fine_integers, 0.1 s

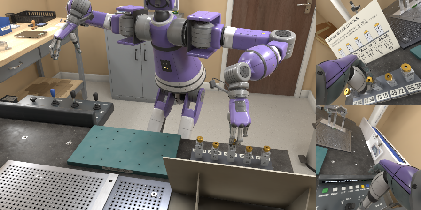R 350 -332 272, 0 0 -100, 95 -30 0, 96, tips 15 -12 123, 21 106 124, 4 106 125, -13 107 122. L 406 456 115, -2 0 -100, -87 -49 2, 12, tips 14 -33 124, 25 -59 126, 5 -60 125, -10 -40 61. Camera 1225 640 695, -76 -44 -48, -50 87 -1
35035,-33247,27212,25285,18611,59,9600,1496,-1203,12307,2111,10565,12424,396,10633,12532,-1254,10669,12163,40578,45599,11455,27041,-15769,-198,1161,1413,-3277,12368,2497,-5906,12557,523,-5970,12453,-983,-4048,6124

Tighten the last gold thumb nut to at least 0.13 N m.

35044,-33240,27229,25283,18614,49,9600,1492,-1200,12307,2112,10562,12425,393,10631,12533,-1256,10666,12164,40596,45599,11454,23737,-20453,-35,45,1854,-6143,11168,2108,-4296,11908,556,-4756,11866,-984,-4048,5920
